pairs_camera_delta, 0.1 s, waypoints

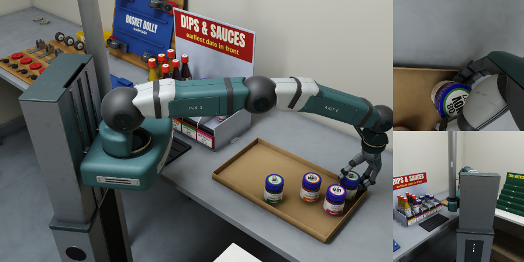R 471 151 1304, -57 72 40, 81 40 44, 63, tips 15 9 125, 24 86 126, 6 87 125. Base. Camera 963, -3 -81 -58

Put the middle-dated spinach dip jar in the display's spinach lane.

position x=+5 y=-8 z=-6 rotation rx=+0.1 ry=+0.0 rz=+0.2 grip=-27 thumb thumb_x=+1 thumb_y=+18 thumb_z=-1 index index_x=-1 index_y=-9 index_z=+0 middle middle_x=+0 middle_y=-11 middle_z=-1 | base forward=+0 left=+0 turn_left=+0.0
